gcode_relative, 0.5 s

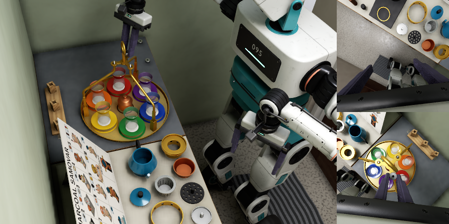R 425 -355 273, 22 9 -97, 38 -92 0, 22. L 300 240 258, 0 0 -100, 43 -90 0, 128. Base. Camera 957 722 1352, -36 -53 -76, -86 51 5

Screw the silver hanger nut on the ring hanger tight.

T1 G91 G1 X0.2 Y5.7 Z-0.2 A-0.1 B0.0 C-46.8 S36.8
